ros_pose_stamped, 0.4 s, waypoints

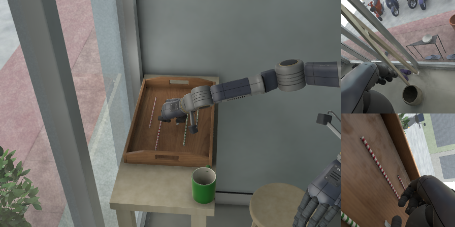R 472 -759 37, -35 -36 -86, 74 -67 -2, 8, tips 18 31 105, 18 63 106, 6 43 74, -10 40 65, -21 39 59. L 590 -56 305, 0 0 -100, -100 0 0, 96, tips 15 12 123, 21 -106 124, 4 -106 125, -13 -107 122, -28 -104 102. Camera 1183 243 1088, -44 -63 -64, -80 59 -3
right_pose: {position: {x: 0.4715, y: -0.7595, z: 0.0371}, orientation: {x: 0.881, y: 0.394, z: -0.241, w: 0.099}}
right_gripper: {position: 0.0076}
right_thumb: {thumb_x: 0.0176, thumb_y: 0.0308, thumb_z: 0.1051}
right_index: {index_x: 0.0178, index_y: 0.0635, index_z: 0.1064}
right_middle: {middle_x: 0.0063, middle_y: 0.0433, middle_z: 0.0737}
right_ring: {ring_x: -0.0099, ring_y: 0.0398, ring_z: 0.0655}
right_little: {little_x: -0.0212, little_y: 0.0390, little_z: 0.0591}
left_pose: {position: {x: 0.5898, y: -0.0560, z: 0.3052}, orientation: {x: 0.708, y: -0.707, z: -0.001, w: 0.000}}
left_gripper: {position: 0.0960}
left_thumb: {thumb_x: 0.0151, thumb_y: 0.0120, thumb_z: 0.1231}
left_index: {index_x: 0.0211, index_y: -0.1057, index_z: 0.1242}
left_middle: {middle_x: 0.0040, middle_y: -0.1062, middle_z: 0.1253}
left_ring: {ring_x: -0.0125, ring_y: -0.1069, ring_z: 0.1215}
left_little: {little_x: -0.0281, little_y: -0.1044, little_z: 0.1022}

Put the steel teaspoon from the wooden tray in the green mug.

right_pose: {position: {x: 0.4240, y: -0.7961, z: 0.0336}, orientation: {x: 0.879, y: 0.398, z: -0.247, w: 0.082}}
right_gripper: {position: 0.0090}
right_thumb: {thumb_x: 0.0177, thumb_y: 0.0303, thumb_z: 0.1065}
right_index: {index_x: 0.0181, index_y: 0.0640, index_z: 0.1081}
right_middle: {middle_x: 0.0063, middle_y: 0.0433, middle_z: 0.0739}
right_ring: {ring_x: -0.0099, ring_y: 0.0408, ring_z: 0.0655}
right_little: {little_x: -0.0215, little_y: 0.0390, little_z: 0.0595}
left_pose: {position: {x: 0.5897, y: -0.0561, z: 0.3052}, orientation: {x: 0.708, y: -0.707, z: -0.001, w: 0.001}}
